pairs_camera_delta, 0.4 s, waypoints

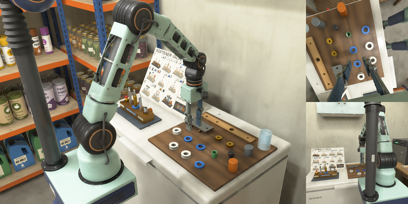R 173 89 1218, 6 88 46, -81 32 -50, 43. Base. Camera 784, -7 -88 -46

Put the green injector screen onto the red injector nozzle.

position x=+73 y=+62 z=-56 rotation rx=-0.2 ry=+0.3 rz=-0.2 | base forward=+0 left=+0 turn_left=+0.0
